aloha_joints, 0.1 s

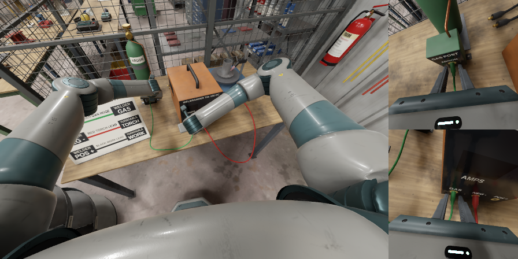R joints 83 19 -121 115 32 -76 -75, 601 -60 65, 58 0 -81, 15 -98 11, 32. L joints 82 12 -119 57 56 -56 -106, 869 187 63, 54 28 -79, 16 -96 -24, 32. Torso joints 812. Base. Head -9 55. Camera 130 -12 706, 56 -9 -82, -16 -99 0
[1.433, 0.204, -2.077, 0.994, 0.975, -0.979, -1.851, 0.25, 1.450, 0.333, -2.118, 2.000, 0.554, -1.320, -1.309, 0.25, 0.812, 0.000, 0.000, 0.000, -0.161, 0.961]

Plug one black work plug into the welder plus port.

[1.509, 0.247, -2.063, 1.173, 0.982, -1.090, -1.768, 0.25, 1.472, 0.357, -2.123, 2.112, 0.513, -1.360, -1.292, 0.25, 0.812, 0.000, 0.000, 0.000, -0.161, 0.961]
